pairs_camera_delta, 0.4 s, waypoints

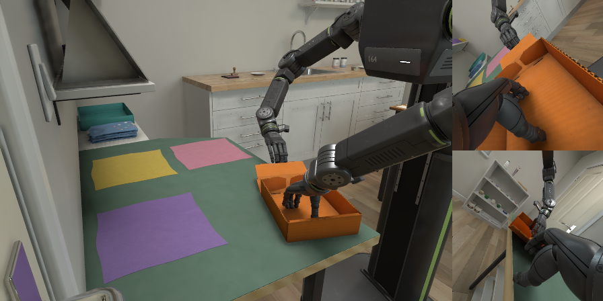R 187 45 979, 7 100 -5, 12 -6 -99, 47, tips 13 9 104, 17 69 105, 3 69 106, -10 70 102, -23 71 92. L 199 160 734, 1 93 37, 34 34 -88, 70, tips 13 2 104, 18 -81 106, 3 -80 104, -10 -81 102, -23 -79 90. Base. Camera 435, -1 -93 -37

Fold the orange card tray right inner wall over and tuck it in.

R: position x=+9 y=-1 z=+5 rotation rx=-1.0 ry=+0.6 rz=-0.2 grip=+1 thumb thumb_x=+0 thumb_y=+0 thumb_z=+0 index index_x=+0 index_y=+0 index_z=+0 middle middle_x=+0 middle_y=+1 middle_z=+0 ring ring_x=+0 ring_y=+0 ring_z=+0 little little_x=+0 little_y=+1 little_z=+0 | L: position x=+1 y=+6 z=+1 rotation rx=-1.1 ry=+0.4 rz=-0.6 grip=+1 thumb thumb_x=+0 thumb_y=+0 thumb_z=+0 index index_x=+0 index_y=+0 index_z=-1 middle middle_x=+1 middle_y=-3 middle_z=+2 ring ring_x=+0 ring_y=+0 ring_z=+0 little little_x=+0 little_y=-3 little_z=-1 | base forward=+0 left=+0 turn_left=+0.0
